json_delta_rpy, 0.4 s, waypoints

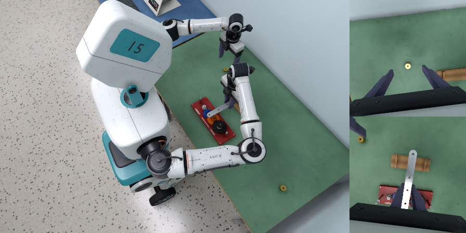R 466 -74 96, 0 0 -100, 5 -100 0, 23. L 606 156 76, 0 -1 -100, 10 -99 1, 100. Base. Camera 55 -450 1056, 14 41 -90, 89 -45 -7

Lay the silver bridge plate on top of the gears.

{"right": {"position": {"x": -31.7, "y": -1.7, "z": 5.1}, "rotation": {"roll": 0.0, "pitch": -0.1, "yaw": 34.1}, "grip": 0.00}, "left": {"position": {"x": 0.0, "y": -0.2, "z": 0.2}}}
